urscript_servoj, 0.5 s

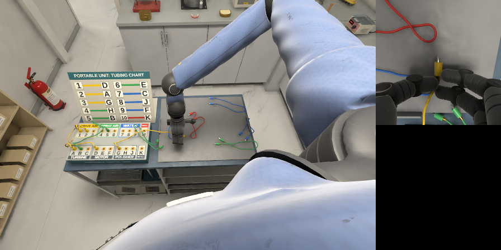R joints 85 37 -125 118 -57 -21 12, 544 -182 53, -1 0 -100, -90 44 1, 0, tips 0 -11 158, 15 13 159, -15 5 160. Torso joints 919. Base. Head -25 58. Camera 119 -36 900, 47 -22 -85, -43 -90 0
servoj([1.4753, 0.6383, -2.1806, 2.0546, -0.9932, -0.3593, 0.2132])
rq_move(255)
set_thumb([0.000, -0.011, 0.158])
set_index([0.015, 0.013, 0.159])
set_middle([-0.015, 0.005, 0.160])
set_torso([0.919])
set_base([0.000, 0.000, 0.0000])
set_head([-0.4414, 1.0167])

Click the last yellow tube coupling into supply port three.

servoj([1.5472, 0.6487, -2.1008, 2.1159, -1.0304, -0.2678, 0.2467])
set_thumb([0.000, -0.006, 0.155])
set_index([0.015, 0.009, 0.157])
set_middle([-0.015, 0.001, 0.157])
set_base([0.000, 0.000, 0.0001])
set_head([-0.4394, 1.0165])
